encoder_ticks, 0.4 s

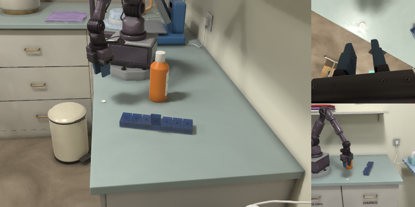R joints 5 30 -3 118 7 37 14, 339 -36 141, -8 6 -100, 46 89 1, 30. Camera 1380 355 652, -85 -14 -51, -19 98 5
2102,2389,2011,3390,2128,2472,2210,30

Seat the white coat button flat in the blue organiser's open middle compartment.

2106,2538,2017,3387,2215,2353,2294,30
